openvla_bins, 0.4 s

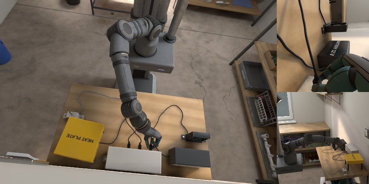R 55 238 677, -13 90 41, 99 11 7, 1, tips 14 29 104, 13 48 106, 6 38 53. Base. Camera 751, 11 -45 -89

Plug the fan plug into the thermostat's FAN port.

126 135 124 128 128 128 0 128 128 128 128 128 128 128 128 128 128 128 128
